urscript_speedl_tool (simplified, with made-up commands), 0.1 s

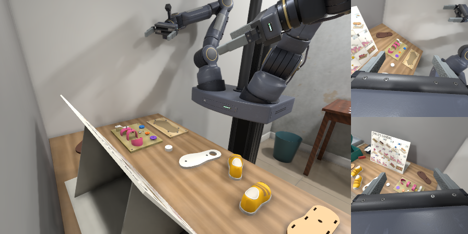R -86 -61 901, -39 39 -83, -92 -13 37, 110. L 144 -24 499, -71 39 58, 48 -34 81, 110. Base. Camera 1173, 1 37 93, 100 -2 0

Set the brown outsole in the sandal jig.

right: speedl(in_tool([-0.007, 0.007, -0.014, 0.00, 0.00, 0.00]), a=5)
right: rq_move(0)
left: speedl(in_tool([0.005, 0.013, 0.010, 0.00, 0.00, 0.00]), a=5)
left: rq_move(0)
set_base([0.017, 0.028, -0.01])
